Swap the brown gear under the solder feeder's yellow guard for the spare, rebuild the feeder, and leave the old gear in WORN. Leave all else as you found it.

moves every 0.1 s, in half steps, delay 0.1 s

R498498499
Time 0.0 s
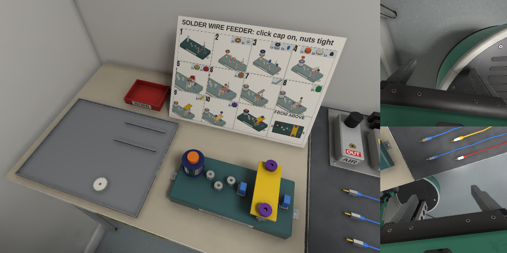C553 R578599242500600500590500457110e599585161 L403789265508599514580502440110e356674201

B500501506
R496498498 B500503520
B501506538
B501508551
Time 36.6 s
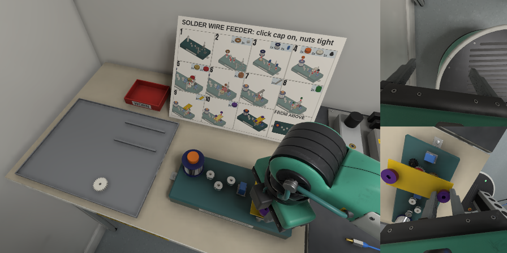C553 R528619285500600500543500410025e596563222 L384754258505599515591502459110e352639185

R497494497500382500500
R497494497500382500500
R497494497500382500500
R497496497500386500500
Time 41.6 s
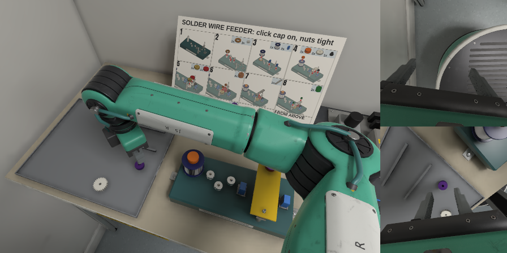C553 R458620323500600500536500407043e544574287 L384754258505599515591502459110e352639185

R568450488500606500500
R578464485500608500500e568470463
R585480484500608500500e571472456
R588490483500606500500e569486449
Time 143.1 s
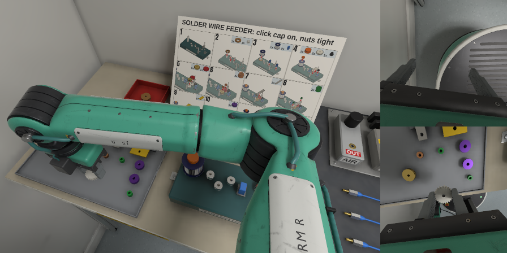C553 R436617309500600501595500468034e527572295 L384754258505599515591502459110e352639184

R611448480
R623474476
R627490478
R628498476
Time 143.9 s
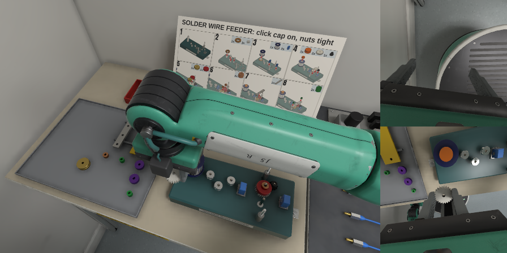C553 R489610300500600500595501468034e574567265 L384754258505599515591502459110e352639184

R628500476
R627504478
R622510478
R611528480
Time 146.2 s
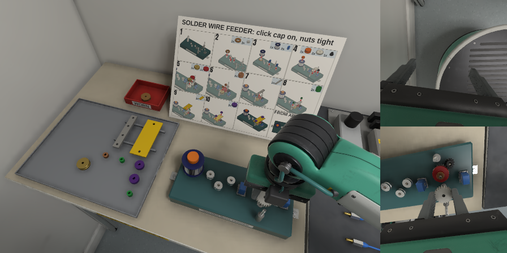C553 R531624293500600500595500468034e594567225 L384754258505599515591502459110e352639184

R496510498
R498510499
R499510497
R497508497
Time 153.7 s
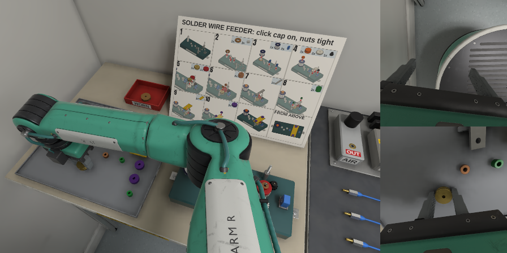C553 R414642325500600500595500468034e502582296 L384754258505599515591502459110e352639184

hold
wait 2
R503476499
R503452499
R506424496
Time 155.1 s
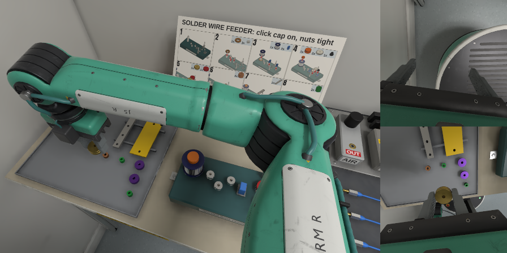C553 R439610318500600501595501468034e529568295 L384754258505599515591502459110e352639184

R629500461
R629500461
R629500461
R631500462
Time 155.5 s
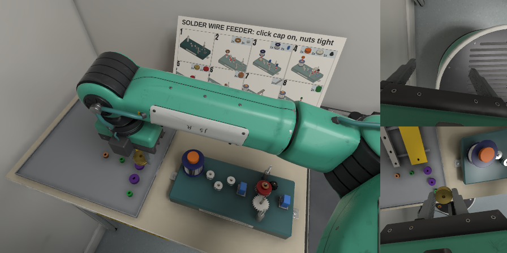C553 R467610311500600501595501468034e555568282 L384754258505599515591502459110e352639184

R629500461
R629500461
R629502461
R627504462
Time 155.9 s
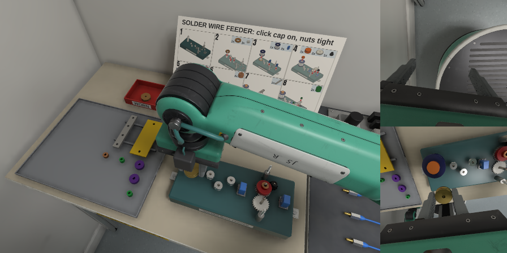C553 R498610302500600501595501468034e582566255 L384754258505599515591502459110e352639184

R626510464
R614526466
R600544469
R565550480
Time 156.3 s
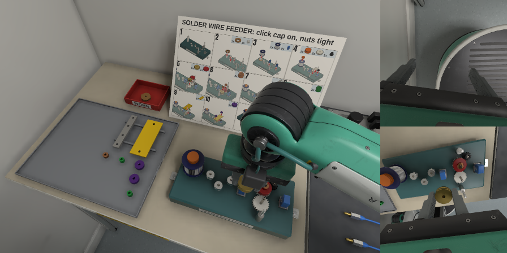C553 R524614295499600500595501468034e593566229 L384754258505599515591502459110e352640184

R530546491
R507528499
R498508499
hold
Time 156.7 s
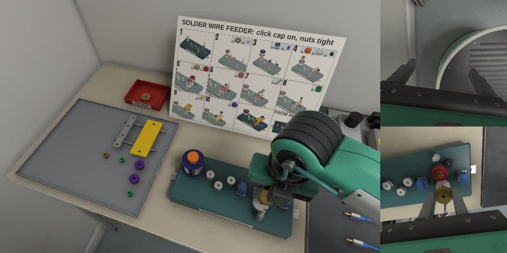C553 R531623293500600500595500468034e594567225 L384754258505599515591502459110e352640184

hold
hold
hold
R496496500
R494496500
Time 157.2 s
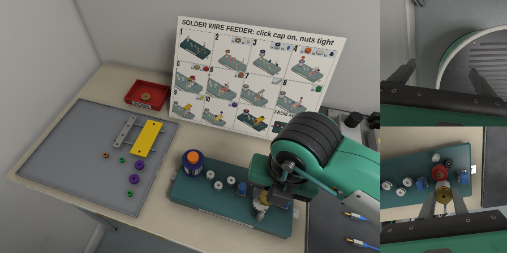C553 R531623293500600500595500468034e594567225 L384754258505599515591502459110e352640184

hold
hold
R498498499
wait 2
R498502499
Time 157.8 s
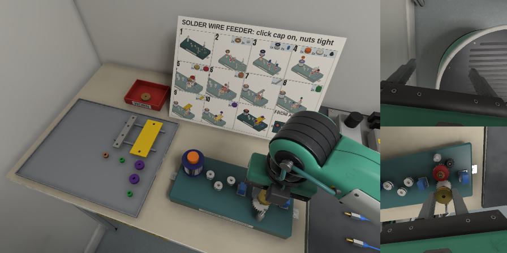C553 R531623293500600500595500468034e594567225 L384754258505599515591502459110e352640184

R498504499
R498506499
R496506498
R497508497
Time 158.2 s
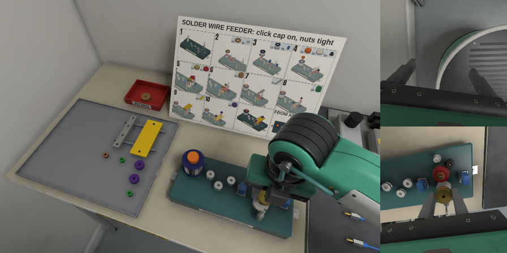C553 R531624293500600500595500468034e594568226 L384754258505599515591502459110e352640184

R499508497
R498508499
R496508498
R496508498
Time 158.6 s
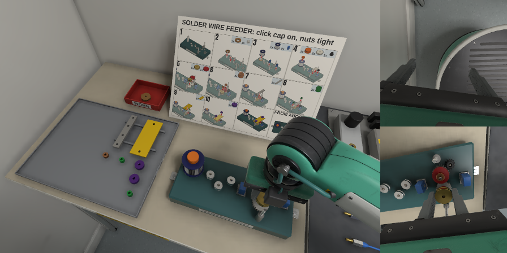C553 R531626293500600500595500468034e594569225 L384754258505599515591502459110e352640184

R498508499
R498508499
R499508497
R499506497
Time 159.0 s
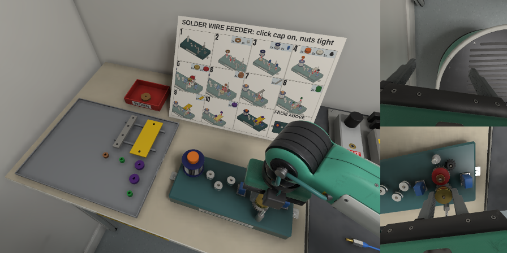C553 R531629293500600500595500468034e594569225 L384754258505599515591502459110e352640184

R496506498
R496508498
R498508499
R498508499
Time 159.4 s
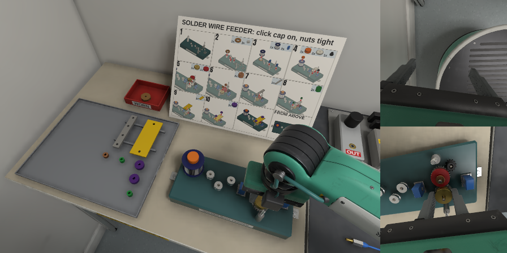C553 R531631293500600500595500468034e594570225 L384754258505599515591502459110e352640184

R498506499
hold
hold
R498500499500500500511
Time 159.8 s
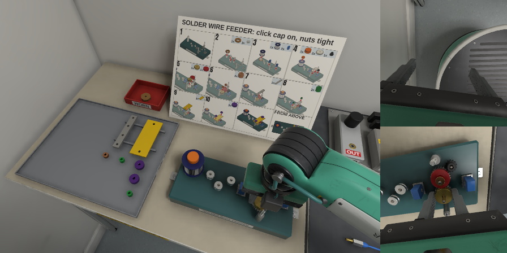C553 R531632293500600500595500468034e594570225 L384754258505599515591502459110e352640184

hold
hold
hold
R499492497
R499482497
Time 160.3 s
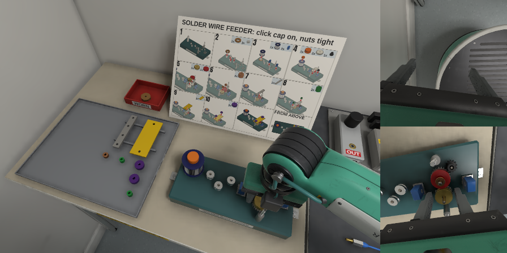C553 R531632293500600500595500468045e594570225 L384754258505599515591502459110e352640184

R498468499
R496456498e504478502
R491446501500500500487
R478432506
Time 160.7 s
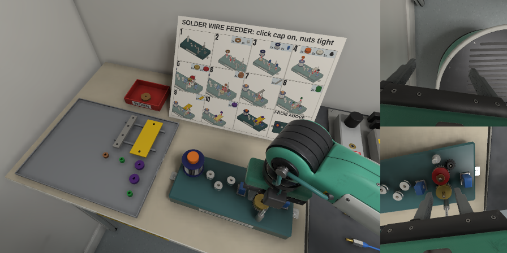C553 R531625293500600500595500468045e594567226 L384754258505599515591502459110e352639184

R454430515
R423442528
R399460538
R387478541
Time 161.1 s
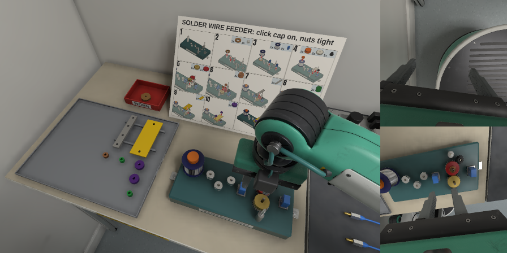C553 R521613297500600500595500468032e591565236 L384754257505599515591502459110e352639185

R384490542
R385496540e428506609
R385498540e420504603
R385500540e414502596
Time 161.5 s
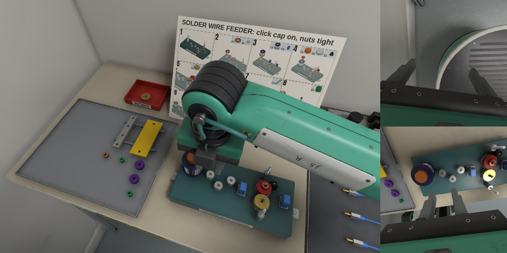C553 R494610307500600500595500468032e573568266 L384754258505599515591502459110e352639184

R383500542e408504589
R385498540
R385498540
R387498541
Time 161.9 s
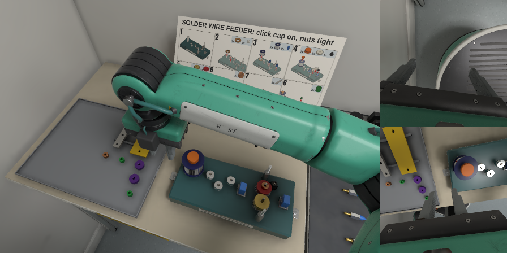C553 R469610316500600499595500468032e551568284 L384754258505599515591502459110e352639184

R389500542
R389506542
R392520539
R400544536
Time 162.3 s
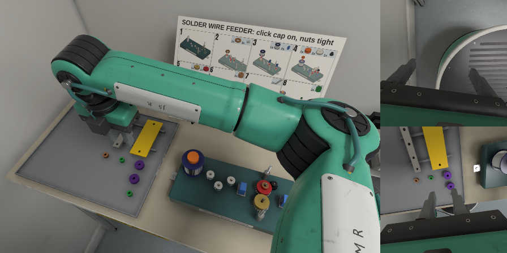C553 R444611325500600499595499468032e528568295 L384754258505599515591502459110e352639184

R420568531
R445590522502500501500
R469592511
R490574504
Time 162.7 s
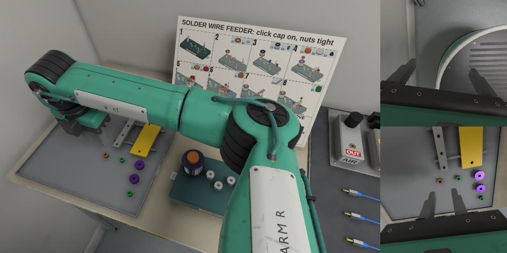C553 R429624331501600499595499468032e515573297 L384754258505599515591502459110e352639184

R500546500
R503520499
hold
hold
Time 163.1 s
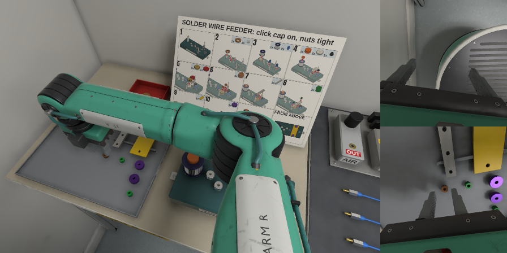C553 R427636332500600500595500468032e513579296 L384754258505599515591502459110e352639184

R503498497
hold
R503500499
R501506498
R501514498
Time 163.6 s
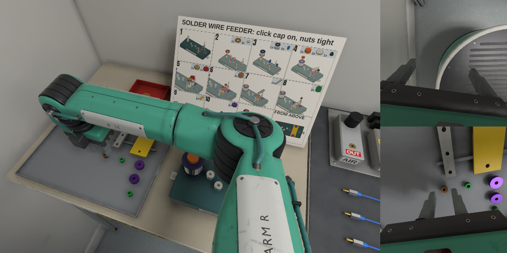C553 R427636332500600500595500468032e513579296 L384754258505599515591502459110e352639184

R501522498
R501524498
R501520498
R501512498
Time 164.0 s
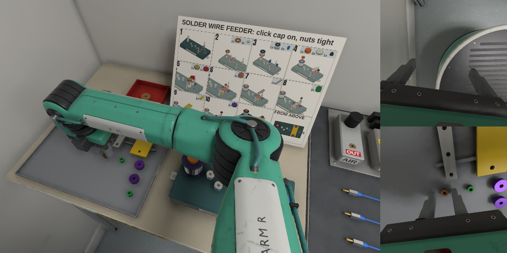C553 R427641332500600500595500468032e513581296 L384754258505599515591502459110e352639184

hold
hold
R502498496500500500468
hold
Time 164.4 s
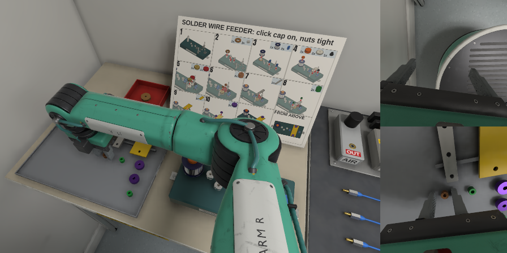C553 R427642332500600500595500468032e513582296 L384754258505599515591502459110e352639184

hold
hold
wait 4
R503498497
R505498498
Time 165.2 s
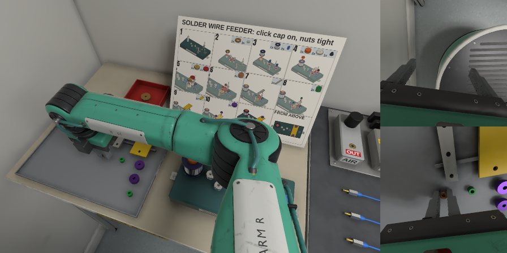C553 R427642332500600500595500468015e513582296 L384754258505599515591502459110e352639184

hold
hold
R501494498
R502476496e503500499
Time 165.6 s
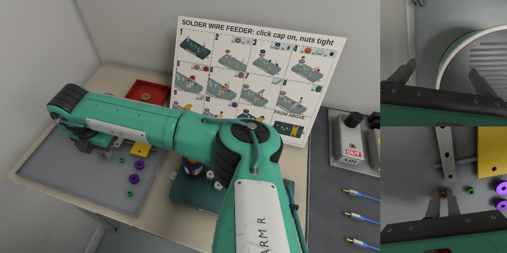C553 R428642332500600500595500468015e513581296 L384754258505599515591502459110e352639184

R502454496e506486502
R506432496
R510414496
R529402488
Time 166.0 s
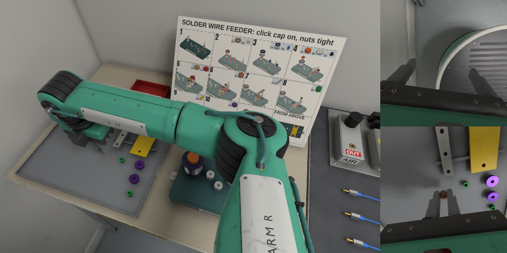C553 R429629332500600500595500467015e515576297 L384754258505599515591502459110e352639184

R549400477
R576418469
R597444461
R611470458e605498462
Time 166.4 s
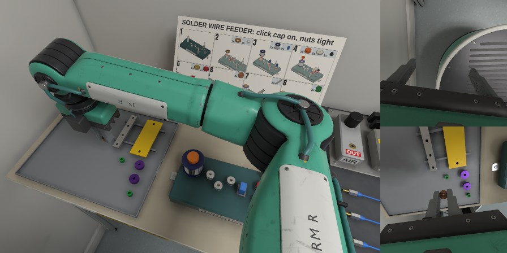C553 R444611326500600501595500468015e531567294 L384754258505599515591502459110e352639184

R615488455
R615498453
R615500453
R615500453
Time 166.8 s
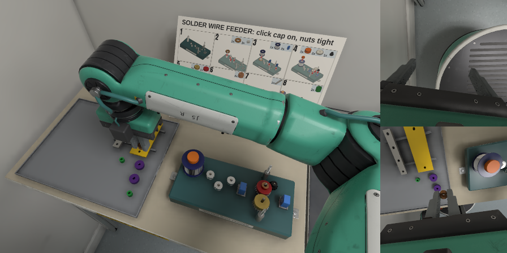C553 R465610318500600501595500468015e548568286 L384754258505599515591502459110e352639184

R615500453
R615502453
R615502453
R615500453
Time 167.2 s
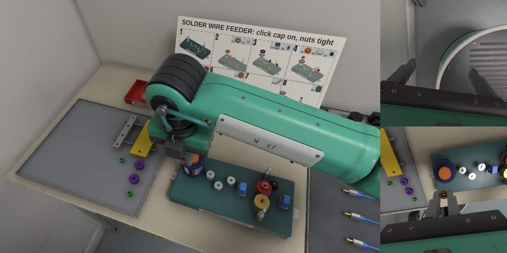C553 R493610307500600500595500468015e575567264 L384754258505599515591502459110e352639184

R613500454
R613504454
R610512455
R601530460
